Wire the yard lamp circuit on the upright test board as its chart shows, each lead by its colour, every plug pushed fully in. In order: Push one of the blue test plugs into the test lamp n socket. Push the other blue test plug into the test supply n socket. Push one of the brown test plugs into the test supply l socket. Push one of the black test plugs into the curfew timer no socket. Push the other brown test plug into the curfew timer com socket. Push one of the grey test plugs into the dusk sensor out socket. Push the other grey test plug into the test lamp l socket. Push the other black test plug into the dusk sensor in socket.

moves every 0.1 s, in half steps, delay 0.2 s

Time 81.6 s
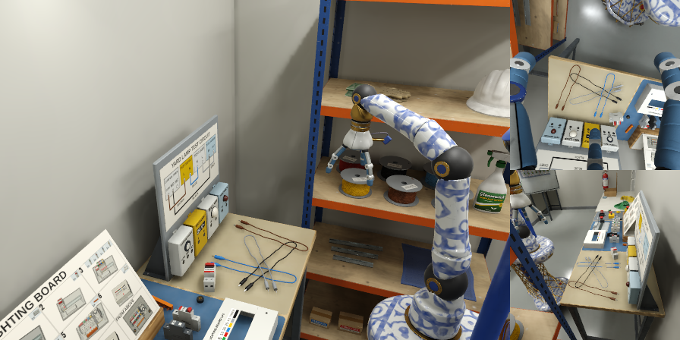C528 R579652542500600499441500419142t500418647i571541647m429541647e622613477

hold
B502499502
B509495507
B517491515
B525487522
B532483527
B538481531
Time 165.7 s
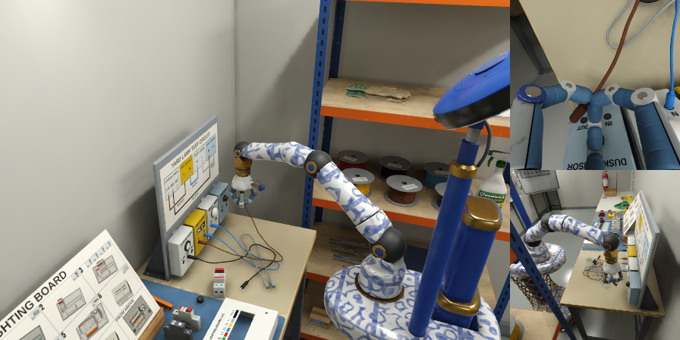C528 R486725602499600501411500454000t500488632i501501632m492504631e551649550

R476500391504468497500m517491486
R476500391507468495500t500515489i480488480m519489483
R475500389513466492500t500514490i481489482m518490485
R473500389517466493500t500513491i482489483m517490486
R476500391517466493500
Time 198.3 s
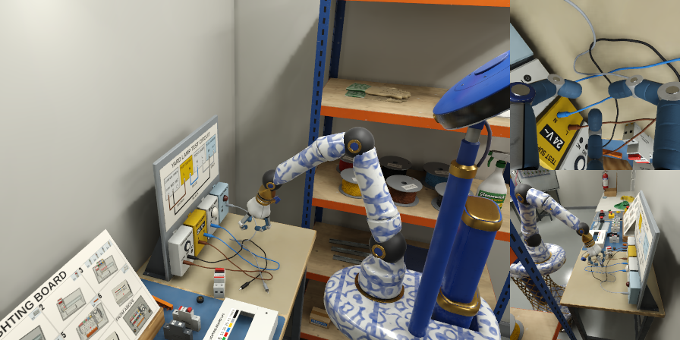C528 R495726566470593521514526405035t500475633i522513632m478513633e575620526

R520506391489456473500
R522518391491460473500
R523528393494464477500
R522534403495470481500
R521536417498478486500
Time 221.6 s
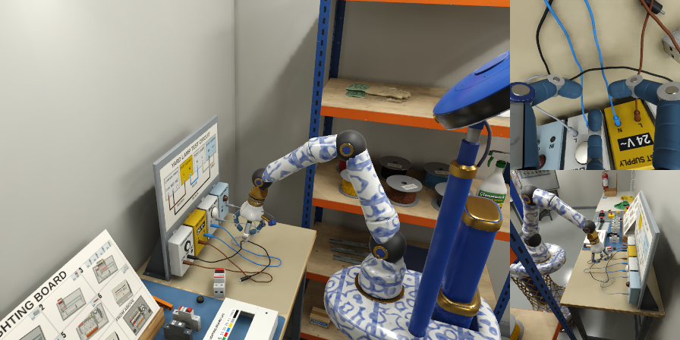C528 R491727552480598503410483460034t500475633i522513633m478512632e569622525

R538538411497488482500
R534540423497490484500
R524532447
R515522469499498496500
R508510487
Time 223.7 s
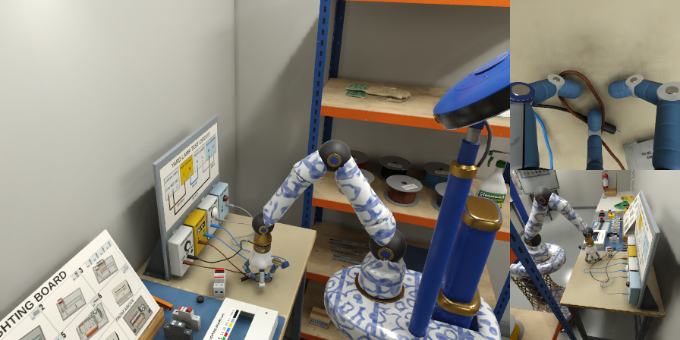C528 R504754521499600500415499448034t500475633i522513633m478512632e556627519

R502512500
R500512500m500501502
R500508500499500496500
R500508502m500501501
hold
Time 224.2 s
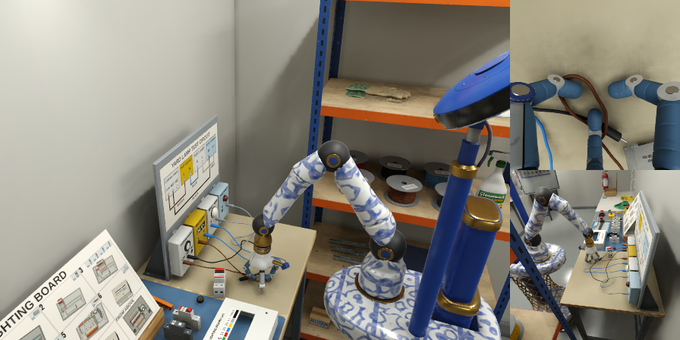C528 R504755521499600500415499448034t500475632i522512632m478512632e555628519

hold
Ri499500501
hold
R500504500
R500502500i500501501
Rm499502502
hold
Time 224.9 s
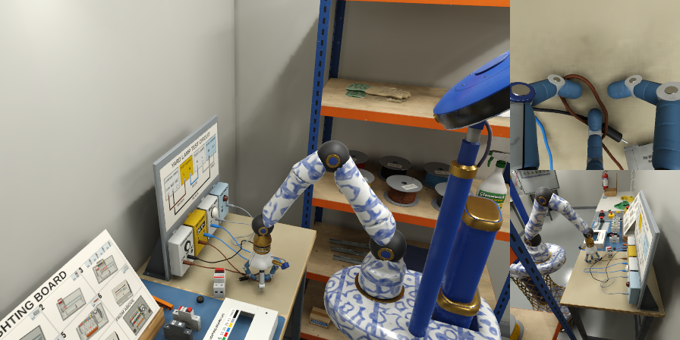C528 R504755521500600500415500448033t500475632i521512632m479512633e555628519

R500502500
hold
hold
Rt500503500i498499500m503499500
Rt500505500i496497500m505497500
hold
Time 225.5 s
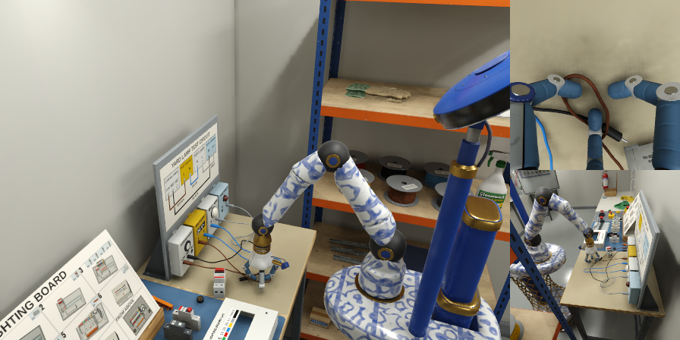C528 R504755521500600500415500448034t500475633i521513633m479512633e555628519

Rt500504500i496497500m505497500
Rt500503500i496498500m504498500
Rt500503500i496498500m504498500
Rt500503500i496498500m504498500
Rt500504500i496498500m504498500
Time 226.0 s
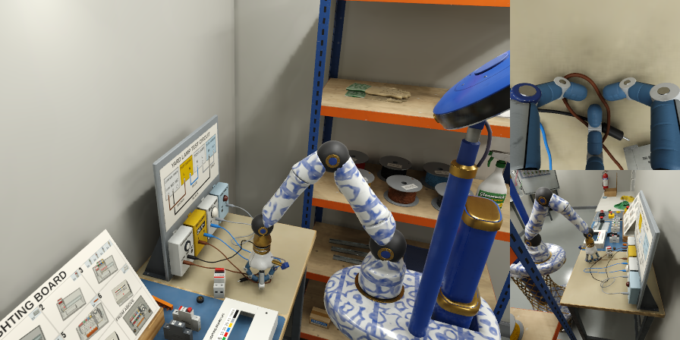C528 R504755521500600500415500448021t500481632i516509632m485509632e555628519

Rt500504500i496498500m504498500
Rt500504500i496498500m504498500
R500500502t500504500i496498500m504498500
Rt500504501i496498501m504498501
Rt500504501i496498501m504498501
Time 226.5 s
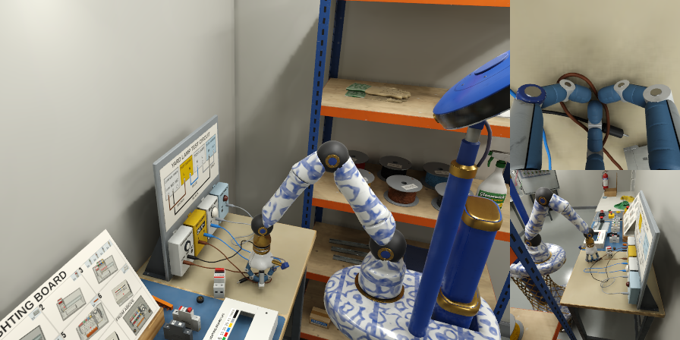C528 R504755521501600500415501448009t500486632i511506632m490506632e555628519

Rt500504500i496498500m504497500
Rt500505500i495497500m505497500
Rt500506499i494497499m501499499
Rt500505497i494497496m506496496
Rt500512490i484491485m517491485
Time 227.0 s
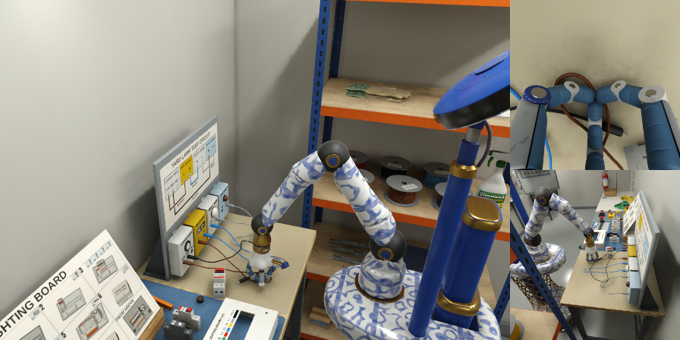C528 R504755521501600500415500448002t500491634i508505634m493504634e555628519

Rt500518484i476486475m525486475
Rt500520482i474485472m527485471
hold
Rm526485472
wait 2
R502496500
R502488500
R500476500498498500500
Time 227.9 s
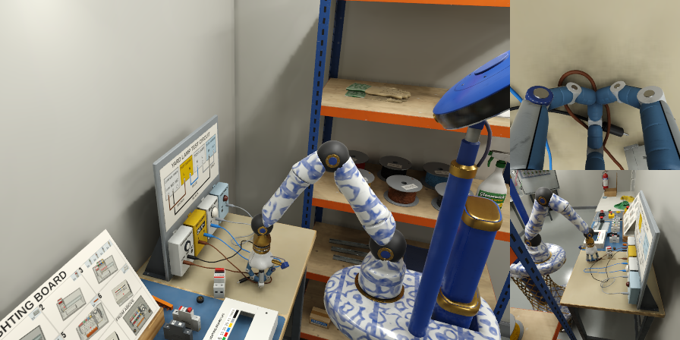C528 R504755521500600500415500448000t500493633i507505633m493504633e555628519

R500468500
R500472500500500500500
R500480500
hold
hold
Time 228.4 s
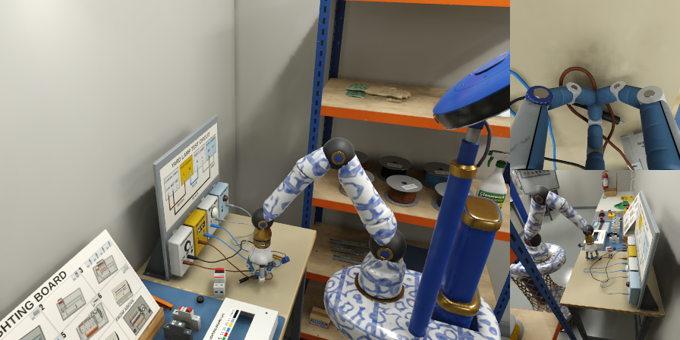C528 R504749521500600499415500447000t500493633i507504633m493504634e559625518

hold
R502494510
R501486520500498500500
R502478538500490500500
R505472554500480500500
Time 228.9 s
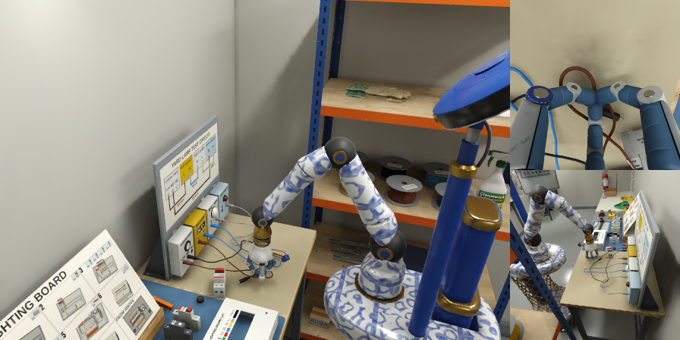C528 R504748521501600500415500447000t500493633i507504633m493504634e560625518

R505474568500464500500
R505480578502452500500
R506492582502446500500
R505504580502448500500
R506524572500458500500
